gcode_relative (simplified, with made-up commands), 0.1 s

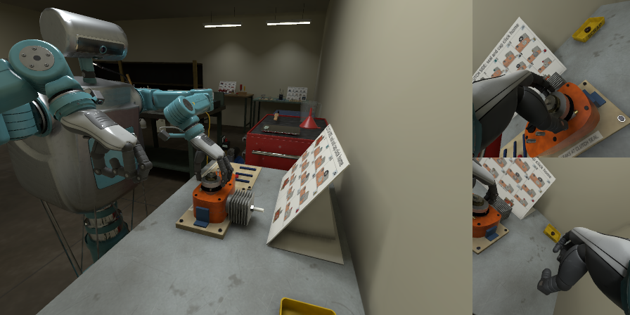R 475 -296 233, 0 0 -100, 100 -1 0, 27, tips 16 18 106, 16 76 108, 6 43 74. L 548 -47 130, 0 0 -100, -100 1 0, 67, tips 15 -5 124, 24 -87 126, 6 -87 126. Base. Camera 779 -577 430, -26 89 -37, 96 29 3

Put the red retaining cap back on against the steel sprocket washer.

T1 G91 G1 X0.0 Y0.0 Z0.0 A0.0 B0.0 C0.0 S26.6
T2 G91 G1 X0.0 Y0.0 Z0.0 A0.0 B0.0 C0.0 S72.2
